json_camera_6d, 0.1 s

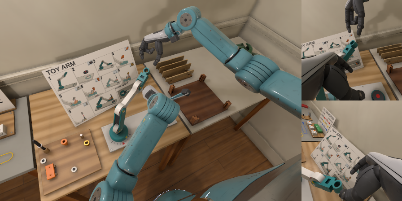R -8 -172 689, -21 74 64, -84 -47 27, 31, tips 15 15 124, 15 78 125, 6 43 74. L 28 -2 671, 27 27 92, 68 63 -38, 37, tips 15 -11 124, 15 -82 125, 6 -44 74. Base. Camera 771, 7 -59 -81
{"right": {"position": [-0.008, -0.172, 0.689], "rotation": [-0.501, 0.486, -0.716, -0.840, -0.472, 0.267], "gripper": 0.031, "thumb": [0.015, 0.015, 0.124], "index": [0.015, 0.078, 0.125], "middle": [0.006, 0.043, 0.074]}, "left": {"position": [0.028, -0.002, 0.671], "rotation": [0.685, -0.729, 0.010, 0.676, 0.630, -0.383], "gripper": 0.037, "thumb": [0.015, -0.011, 0.124], "index": [0.015, -0.082, 0.125], "middle": [0.006, -0.044, 0.074]}, "base": [0.000, 0.000, 0.000]}

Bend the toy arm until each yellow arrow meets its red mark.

{"right": {"position": [-0.008, -0.172, 0.689], "rotation": [-0.501, 0.486, -0.716, -0.840, -0.472, 0.267], "gripper": 0.031, "thumb": [0.015, 0.015, 0.124], "index": [0.015, 0.078, 0.125], "middle": [0.006, 0.043, 0.074]}, "left": {"position": [-0.004, -0.022, 0.635], "rotation": [0.619, -0.785, 0.027, 0.743, 0.574, -0.342], "gripper": 0.036, "thumb": [0.015, -0.011, 0.124], "index": [0.015, -0.082, 0.125], "middle": [0.006, -0.044, 0.074]}, "base": [0.000, 0.000, 0.000]}
